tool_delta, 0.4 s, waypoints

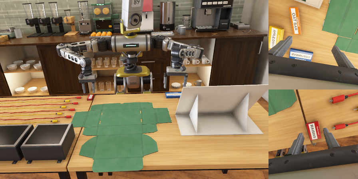R -345 640 1248, 0 99 -14, -100 0 2, 54. L 230 561 1120, -5 99 -13, -100 -6 -2, 110. Base. Camera 702, -2 46 89, 100 4 0

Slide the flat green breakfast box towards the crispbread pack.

R500500500 L511518497505505504500 B500500500
